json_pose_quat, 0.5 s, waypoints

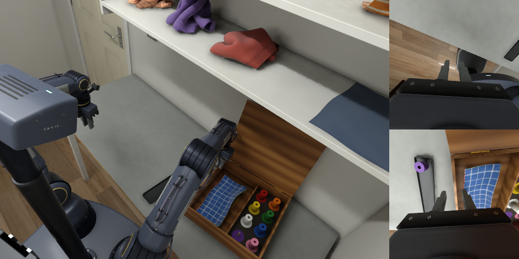R 570 -226 927, -1 -1 -100, -13 -99 1, 39. L 361 317 1042, 0 0 -100, 0 -100 0, 23. Base. Camera -142 -393 1835, 65 28 -70, 48 -87 10
{"right": {"position": [0.570, -0.226, 0.927], "rotation": [0.003, 0.998, -0.067, -0.005], "gripper": 0.039}, "left": {"position": [0.361, 0.317, 1.042], "rotation": [0.000, -1.000, 0.001, 0.000], "gripper": 0.023}, "base": [0.000, 0.000, 0.000]}

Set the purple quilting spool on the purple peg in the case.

{"right": {"position": [0.638, -0.143, 0.909], "rotation": [0.002, 0.998, -0.067, -0.003]}, "left": {"position": [0.361, 0.318, 1.042]}}
